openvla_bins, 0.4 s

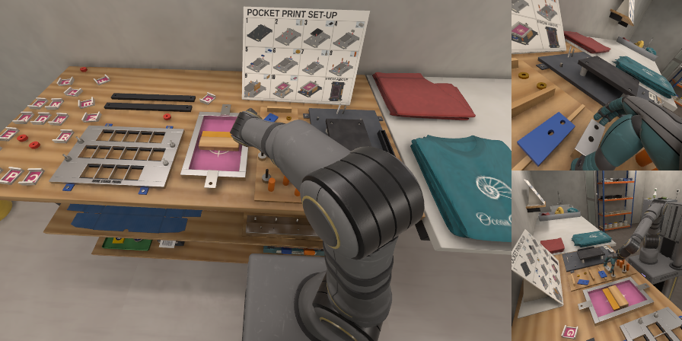R 85 -55 668, -2 27 96, 100 -3 2, 62, tips 13 2 104, 17 76 105, 3 76 105. Base. Head 3 54. Camera 543, 0 -58 -81

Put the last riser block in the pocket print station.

128 128 129 128 128 128 189 128 130 128 128 126 128 128 126 128 128 128 128 128 128
